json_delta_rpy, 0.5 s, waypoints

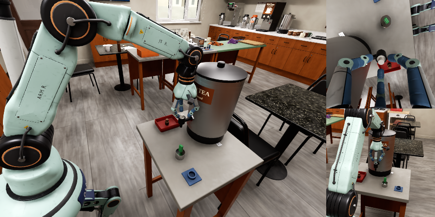R 502 25 975, 2 0 -100, -70 72 -1, 40, tips 0 -29 146, 24 14 147, -24 14 147. Camera 211 -436 1365, 32 76 -57, 93 -37 3

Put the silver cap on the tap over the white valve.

{"arm": {"position": {"x": -32.7, "y": -62.2, "z": 0.1}, "rotation": {"roll": -1.0, "pitch": -11.2, "yaw": 0.2}, "grip": 0.39, "thumb": {"thumb_x": 0.0, "thumb_y": -7.1, "thumb_z": -0.2}, "index": {"index_x": 7.2, "index_y": 3.9, "index_z": -0.1}, "middle": {"middle_x": -7.5, "middle_y": 3.8, "middle_z": -0.1}}}
